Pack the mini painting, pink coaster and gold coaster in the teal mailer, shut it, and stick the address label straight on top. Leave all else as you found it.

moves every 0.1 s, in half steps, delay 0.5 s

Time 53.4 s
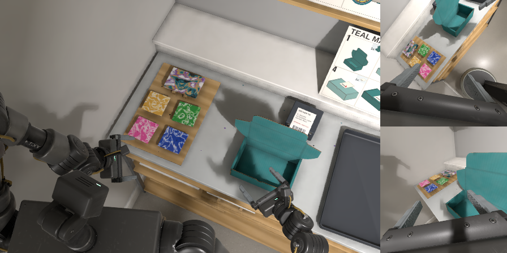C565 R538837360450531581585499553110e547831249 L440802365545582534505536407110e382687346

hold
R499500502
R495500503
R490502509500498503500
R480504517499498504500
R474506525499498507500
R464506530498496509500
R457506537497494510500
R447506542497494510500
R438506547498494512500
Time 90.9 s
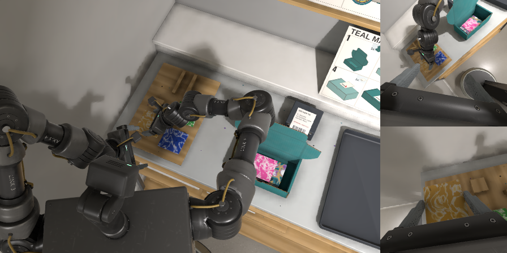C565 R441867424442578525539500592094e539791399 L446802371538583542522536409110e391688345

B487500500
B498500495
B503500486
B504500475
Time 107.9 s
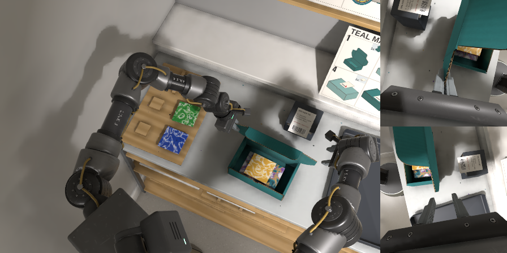C565 R599842379476593528544485589040e580763304 L527860416538593498458515410002e447763419

R487546515
R492532509
R497516503
hold
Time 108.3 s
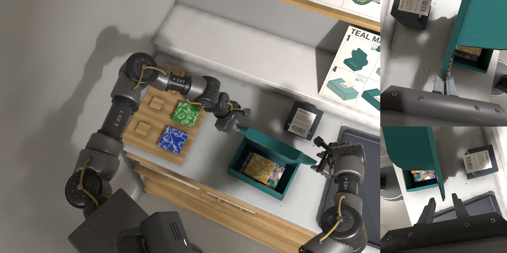C565 R593852378477593529548485586040e583767301 L527860416538593498458515410002e447763419

hold
R500498500
R500498500500500500460
hold
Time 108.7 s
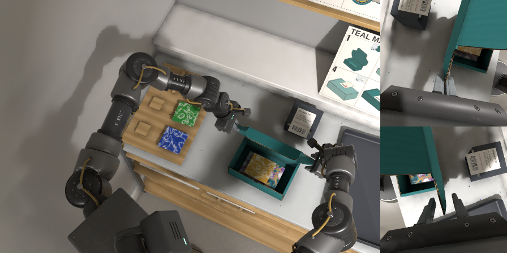C565 R591860381477593529548485586040e580774305 L527860416538593498458515410002e447763419

hold
hold
hold
hold
R498500499500502500500 L498500499502498501500
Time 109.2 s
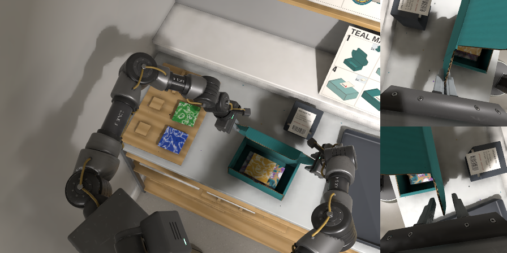C565 R591860381477593529548485586039e579774305 L527860416538593498458515410002e447763419

R498500496502510501500 L497500497500490500500
R497502495502518501500 L495502493500480497500
R496502492502526504500 L495502491498470496500
R495502491503532505500 L496502486497464495500
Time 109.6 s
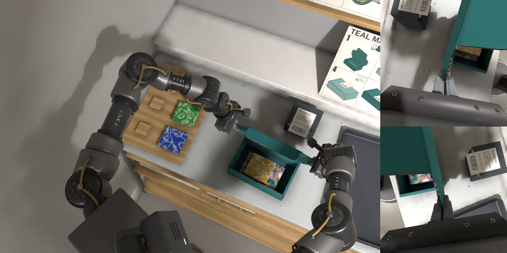C565 R591860381477593529548485586002e579774305 L527860416538592498458515410002e447763419

R494504492502536507500 L497502487497462495500
R495504493502538507500 L499502486497462495500e503506500
R492504494502538507500 L499502486497460495500e510504498
R492502494503538505500 L502502486497460495500e514506496
